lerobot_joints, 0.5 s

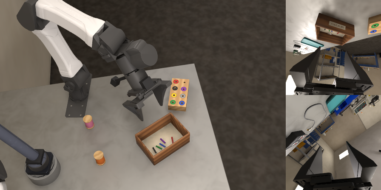R joints -57 -60 167 10 18 2, 270 -328 127, 95 27 -14, -18 87 46, 75. L joints 26 -17 124 35 78 -16, 332 142 127, 45 -45 -77, 71 70 1, 75. Camera 417 -472 1009, -10 60 -79, 100 5 -8
{"right_j1.pos": -57.5, "right_j2.pos": -60.0, "right_j3.pos": 166.8, "right_j4.pos": 10.1, "right_j5.pos": 18.5, "right_j6.pos": 2.3, "right_grip.pos": 100, "left_j1.pos": 25.7, "left_j2.pos": -16.6, "left_j3.pos": 123.7, "left_j4.pos": 34.6, "left_j5.pos": 77.8, "left_j6.pos": -15.8, "left_grip.pos": 100}

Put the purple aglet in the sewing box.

{"right_j1.pos": -57.5, "right_j2.pos": -60.0, "right_j3.pos": 166.8, "right_j4.pos": 10.1, "right_j5.pos": 18.5, "right_j6.pos": 2.3, "right_grip.pos": 100, "left_j1.pos": 24.6, "left_j2.pos": -19.9, "left_j3.pos": 124.2, "left_j4.pos": 36.4, "left_j5.pos": 76.8, "left_j6.pos": -16.2, "left_grip.pos": 100}
